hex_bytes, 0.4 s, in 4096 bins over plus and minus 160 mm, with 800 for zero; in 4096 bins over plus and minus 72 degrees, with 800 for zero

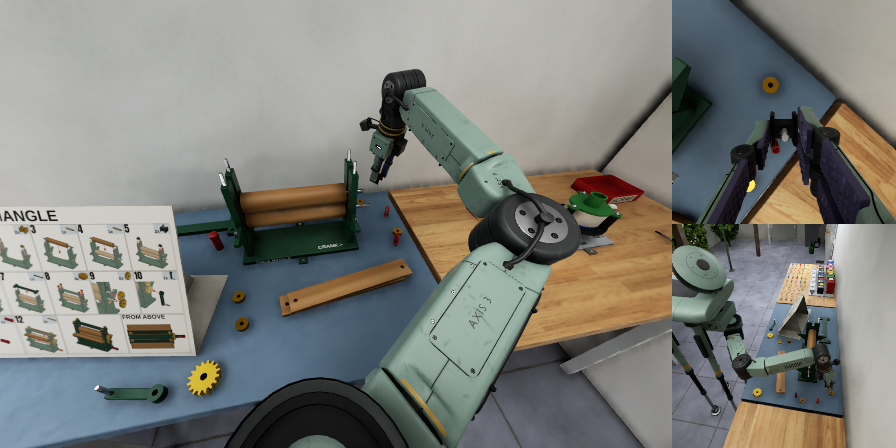R 125 366 617, -7 96 27, 65 -16 74, 24. Base. Camera 515, 0 68 73, 100 0 0

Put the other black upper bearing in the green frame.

8A66CA3567B382799BFFB800800800
